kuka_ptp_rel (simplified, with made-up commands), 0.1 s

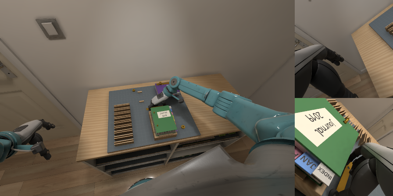R joints 44 36 -51 56 94 -61 -82, 493 -259 27, 1 0 -100, 21 98 1, 43, tips 15 7 120, 15 87 121, 6 44 74. L joints 15 32 -14 138 21 -102 33, 400 237 236, 0 0 -100, -100 0 0, 96, tips 15 12 123, 21 -106 124, 4 -106 125. Torso joints 373. Base. Head -23 50. Camera 117 -30 664, 59 -25 -77, -39 -92 0

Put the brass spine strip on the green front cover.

R: PTP_REL {A1 1.42, A2 -1.62, A3 0.19, A4 -3.74, A5 0.23, A6 -0.82, A7 -1.90}
L: PTP_REL {A1 0.12, A2 -0.05, A3 -0.08, A4 -0.14, A5 -0.02, A6 -0.01, A7 -0.02}
